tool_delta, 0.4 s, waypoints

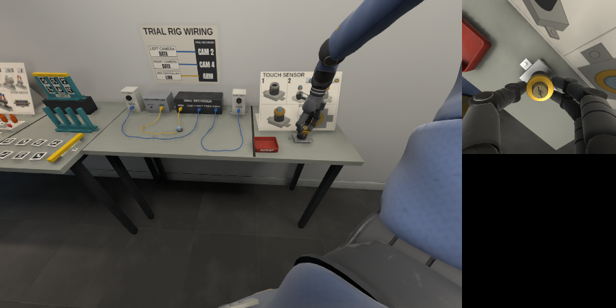R 360 480 706, -2 100 0, 77 1 64, 42, tips 0 -33 176, 15 32 178, -15 32 178. Base. Camera 549, 0 68 74, 100 0 0

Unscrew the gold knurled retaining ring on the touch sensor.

R501499501500500522508t500495500i500505500m500505500 B500500500
